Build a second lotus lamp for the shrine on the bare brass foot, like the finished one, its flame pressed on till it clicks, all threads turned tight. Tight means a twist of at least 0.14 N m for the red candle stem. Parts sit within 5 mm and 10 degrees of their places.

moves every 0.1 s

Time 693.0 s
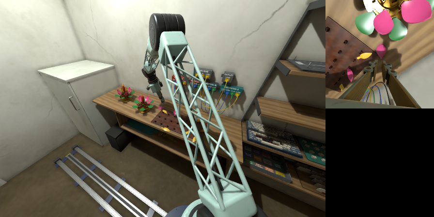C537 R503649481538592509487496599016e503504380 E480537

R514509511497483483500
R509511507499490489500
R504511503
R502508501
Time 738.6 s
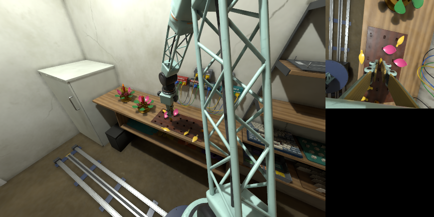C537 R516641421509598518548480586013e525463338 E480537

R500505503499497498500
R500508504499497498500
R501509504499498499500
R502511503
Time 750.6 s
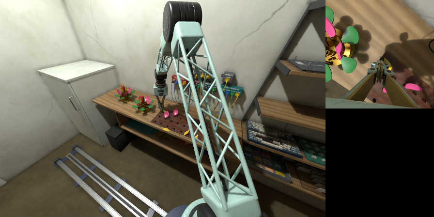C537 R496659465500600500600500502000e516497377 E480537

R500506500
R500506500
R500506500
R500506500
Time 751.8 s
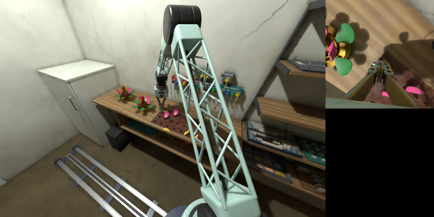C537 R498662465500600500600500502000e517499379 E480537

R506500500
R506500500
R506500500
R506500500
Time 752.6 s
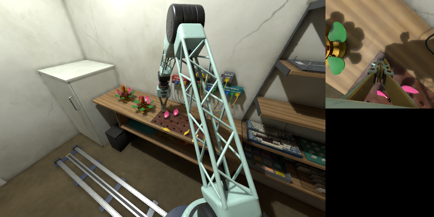C537 R503662465500600500600500502000e520498379 E480537

R506500500
R506500501
R506500501
R506500500
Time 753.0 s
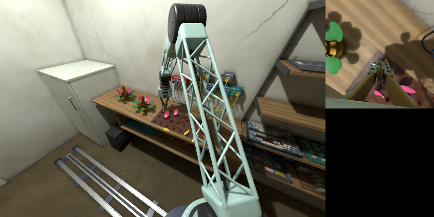C537 R505662465500600500600500502000e521498379 E480537

R506500500
R506500500
R506500500
R505500500
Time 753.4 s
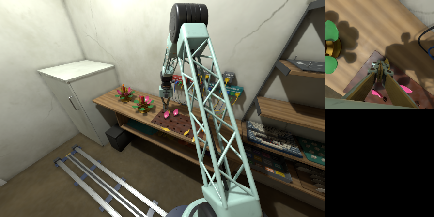C537 R508663465500600500600500502000e523498380 E480537

hold
hold
hold
R498499500
R497497500
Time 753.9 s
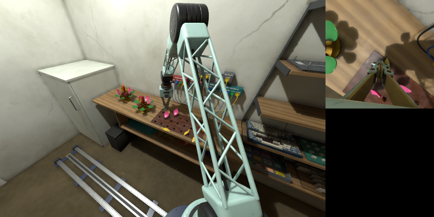C537 R508662465500600500600500502000e523498379 E480537

R498492500
R499488500500500501540
R500484500500500501540
R500482500500500500540
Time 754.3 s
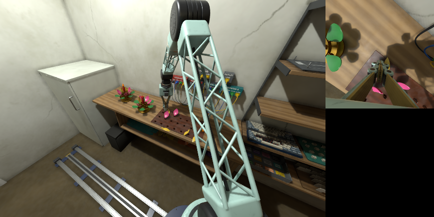C537 R507658465500600500600500502000e523495377 E480537

R500481500500500500540
R500481500500500500538
R500483500
R500486499
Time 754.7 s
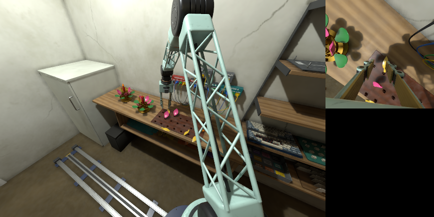C537 R507650465500600501600500502050e524491374 E480537

R500493500
hold
hold
hold
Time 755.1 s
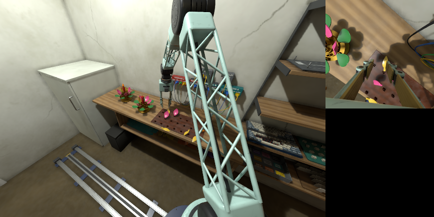C537 R507648465500600500600500502050e524491373 E480537

hold
R501493498
R504487495500501500500
R510482488500502500500
R516484481500503500500
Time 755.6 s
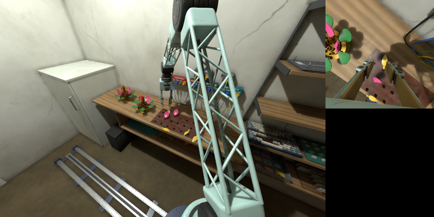C537 R509644463500600501600500501050e525487370 E480537

R525487469499505501500
R532491461499508502466
R538497454499512502500
R540500451499515502500
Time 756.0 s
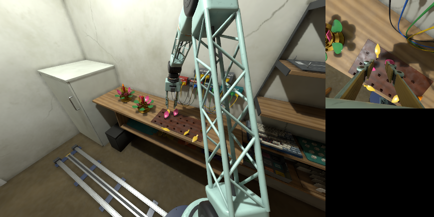C537 R521640448497600501599503490041e533477359 E480537

R541502450499517502500
R541502450499517501500
R541501449498517501500
R541502449498517501500
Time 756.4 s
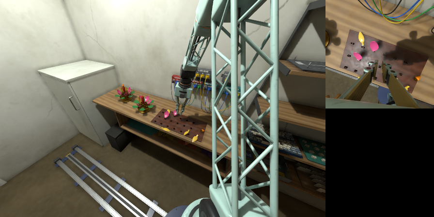C537 R538641427494600503594506467016e543467347 E480537

R541502450498518500500
R540502450498518500500
R540503450498517499500
R540505450498516499500
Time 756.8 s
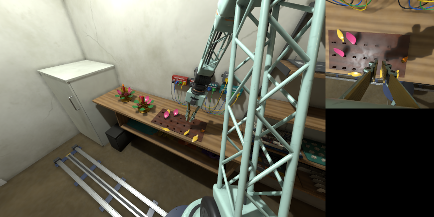C537 R554642406493600505583509444016e553461335 E480537

R535508456498512499500
R531513462497509498500
R522518473497505498500
R514521482
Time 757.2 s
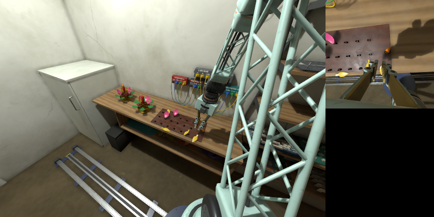C536 R567647390494600506574508433016e560459331 E480537

R507519491
R503514497
R501508500499500499500
R500505501
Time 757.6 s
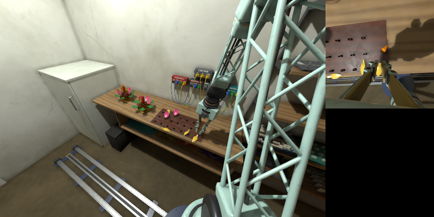C537 R569653388495600504574507433016e562462335 E480537

hold
hold
hold
hold
hold
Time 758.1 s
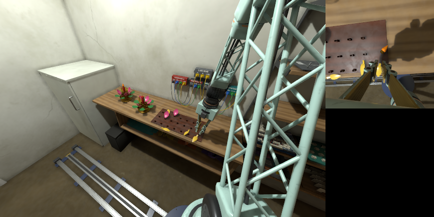C537 R569653388495600504574506433016e562462336 E480537

R500503500500500499500
R500506500
R500511500499500499500
R500515499
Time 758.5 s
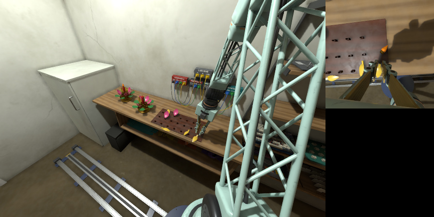C537 R569656388496600503574505433016e562463339 E480537

R500516500
R500513500
R500509500
R500507500
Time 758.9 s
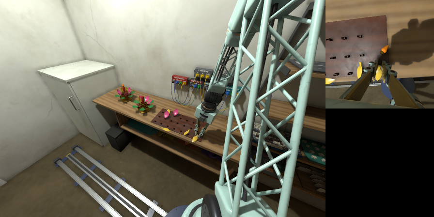C537 R569662388496600503574505433016e563467344 E480537

R500504500
hold
R500501500500500500492
hold
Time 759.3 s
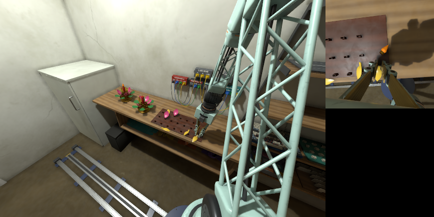C537 R569662388496600503574505433016e563467345 E480537

hold
hold
hold
hold
R500494500
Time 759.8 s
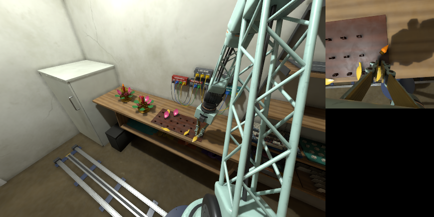C537 R569662388496600503574505433008e563467345 E480537

R500487501
R502481503500502500500
R505482508500506500500
R510486516499514502500
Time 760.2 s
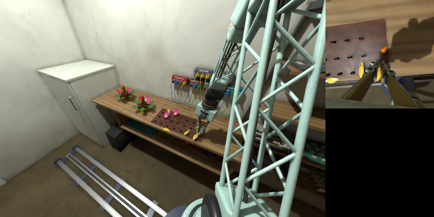C537 R570656389496600503571505430008e562464339 E480537

R515490523497523503500
R519494528496530504500
R519496530496534505500
R519500529496535505500
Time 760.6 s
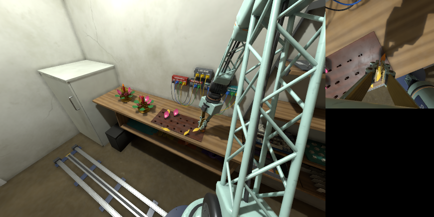C537 R577652400492600500539503408008e568466342 E480537

R517506527496532504500
R513513520497524503500
R508520513499515502500
R504519506
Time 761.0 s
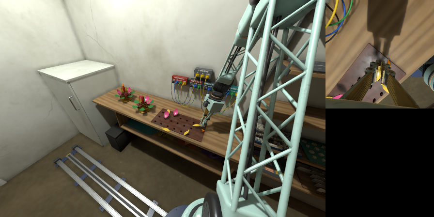C537 R582657408486599498504499400008e574473351 E480537

R502515502501502500500
R500509500
R500505500501500499500
hold
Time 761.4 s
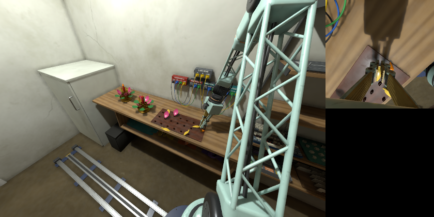C537 R583662409486599499502499400008e576476354 E480537

hold
hold
R500500500500500500510
hold
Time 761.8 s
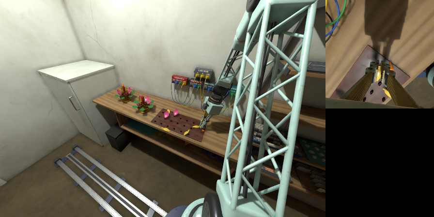C537 R583662409486599499502500400009e576476354 E480537

hold
hold
hold
hold
R500495500
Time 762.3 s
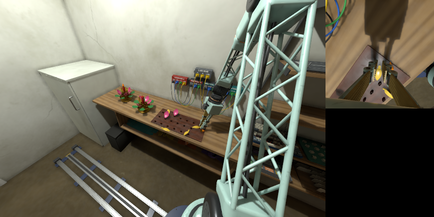C537 R583662409486599499502500400018e576476353 E480537

R499489500
R497485500500500499500
R493486500500500497518
R486486500500500494500
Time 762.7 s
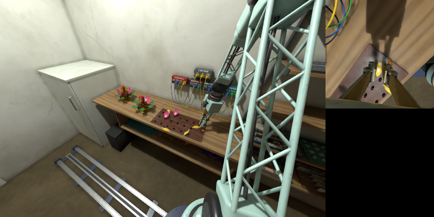C537 R581656409489599500502500400018e573472350 E480537

R481485499500500491500
R481487499500500491500
R485492500500500494500
R491499500500500497500
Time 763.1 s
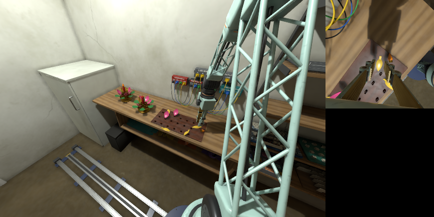C537 R574651409500600500501500400036e562468346 E480537

R496505500
R499506500
R501504500
hold
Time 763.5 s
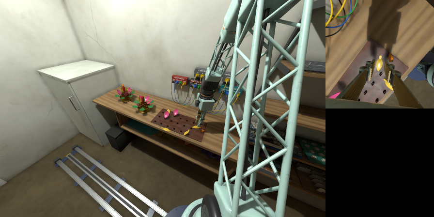C537 R573653409500600500502500400036e561469347 E480537

R500501500
hold
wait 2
R500502500500501500500
R500506500500502500500
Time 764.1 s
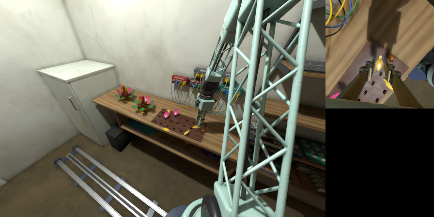C537 R573654409500600500501500400036e562469348 E480537

R500511500
R500514500500501500500
R500515500
R500513500
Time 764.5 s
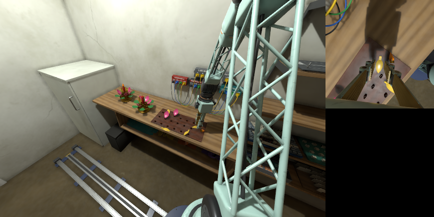C537 R573659409500600500499500400036e562472352 E480537

R500509500
R500506500
R500504500
hold
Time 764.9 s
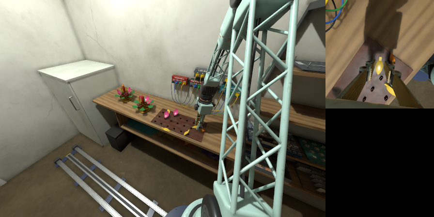C537 R573662409500600500499500400036e563473354 E480537

R500501500
R500501500500500500486
hold
hold
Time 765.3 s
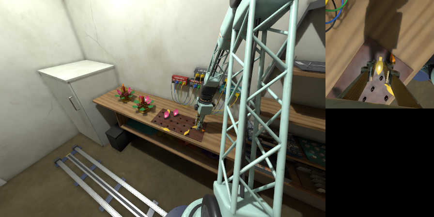C537 R573662409500600500499500400028e563473354 E480537

hold
hold
hold
hold
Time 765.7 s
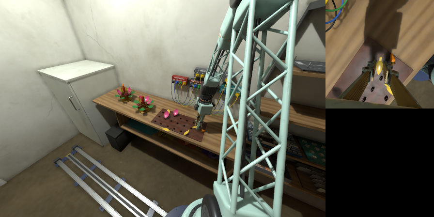C537 R573662409500600500499500400024e563474354 E480537

hold
hold
hold
hold
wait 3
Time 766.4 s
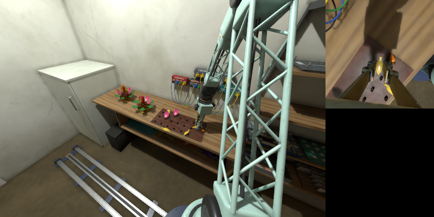C537 R573662409500600500499500400024e563474354 E480537

R499495500
R498488501
R493478504
R487473508
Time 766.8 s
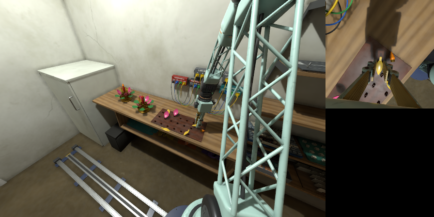C537 R572658409500600500499500400024e561471351 E480537

R477473514
R468475520
R458478526
R451479529
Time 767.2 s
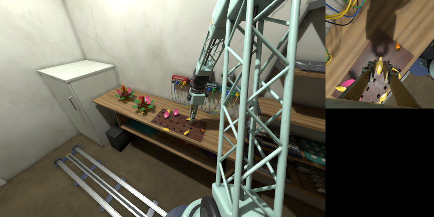C537 R557646419501600500499500400024e553468347 E480537

R447482532
R446482533
R446483533
R446483532
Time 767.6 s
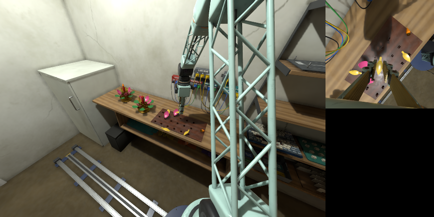C537 R536638432502600499499499400024e540469349 E480537

R446482532501499502500
R447482533
R446482533
R446484533
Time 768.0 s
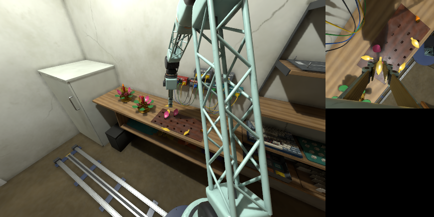C537 R514630445501600499500499400024e529473353 E480537

R446483533
R446483533501499501500
R446483533
R446483532
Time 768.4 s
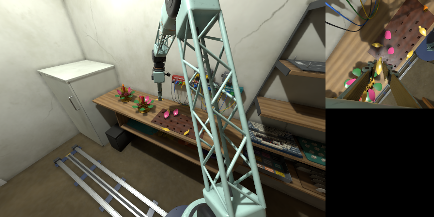C537 R492623458502600499501499400024e518479359 E480537

R447484533
R448486532
R454492529
R461499524
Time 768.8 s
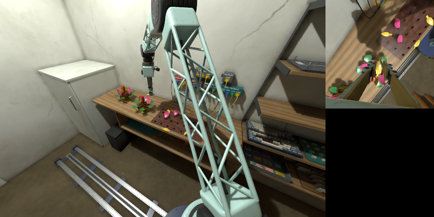C537 R472618470502600498501498400024e507488367 E480537

R473508517
R482514512
R492518507
R497518503
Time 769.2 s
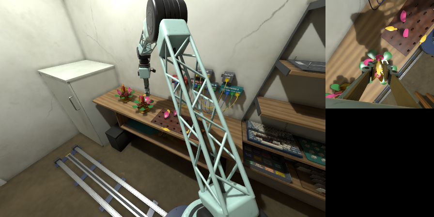C537 R465623475501600499501499400024e502495372 E480537

R499517500
R499514500
R497512500
R495512500
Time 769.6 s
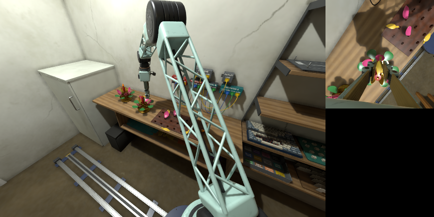C537 R464629475501600500501500400024e502497373 E480537

R493511500
R491510500
R490508500
R490506500
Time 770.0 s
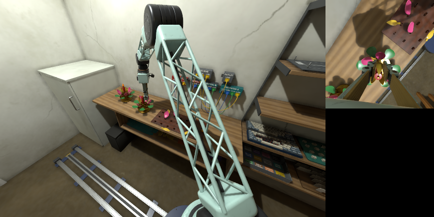C537 R461633475501600500501500400024e500499374 E480537

R492503500
R494501500500500501500
R498501500500499504500
R501501500500498508500
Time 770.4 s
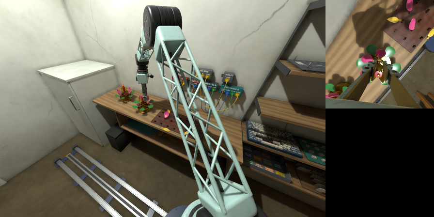C537 R459634474498600499502500400024e499500375 E480537

R504501500501498513500
R505501500500497518500
R507501501500496521500
R507502501500496522500
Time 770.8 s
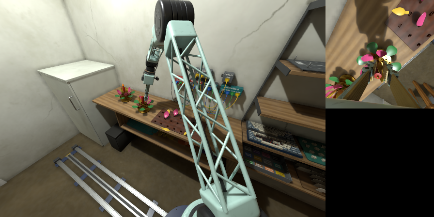C537 R461634475475597500506501400024e509496375 E480537

R506501500500497522500
R506501501500497521500
R505502501500497517500
R504501501500498513500
